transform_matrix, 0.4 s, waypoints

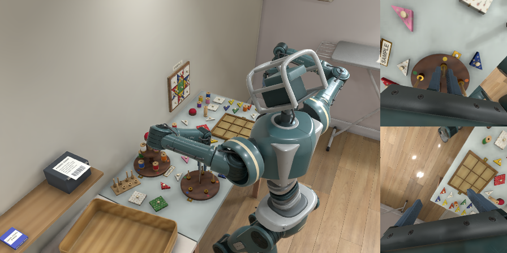R 390 -429 303, 0 1 -100, 42 91 1, 110. L 357 112 60, 0 0 -100, -81 -58 0, 16. Base. Camera -520 916 1241, 61 -50 -61, -64 -77 -1
right matrix: -0.909 0.416 0.000 0.390 0.416 0.909 0.006 -0.429 0.002 0.005 -1.000 0.303; gripper: 0.110
left matrix: 0.584 -0.812 -0.004 0.357 -0.812 -0.584 0.003 0.112 -0.005 0.002 -1.000 0.060; gripper: 0.016
base: 0.000 0.000 0.000

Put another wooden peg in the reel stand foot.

right matrix: -0.910 0.414 0.001 0.390 0.414 0.910 0.002 -0.429 0.000 0.002 -1.000 0.302
left matrix: 0.583 -0.812 -0.005 0.358 -0.812 -0.583 0.001 0.112 -0.004 0.004 -1.000 0.079
